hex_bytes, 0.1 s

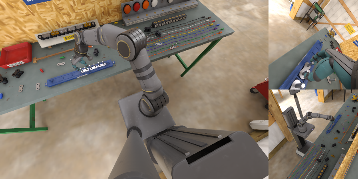R -358 526 366, 0 100 2, -93 1 -38, 37, tips 13 14 105, 20 63 106, 5 63 105. Base. Camera 579, 0 93 36, 100 0 0

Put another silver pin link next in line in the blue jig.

7DA7567C28078048AB7077FF7CD80080082D80080082C801800800800
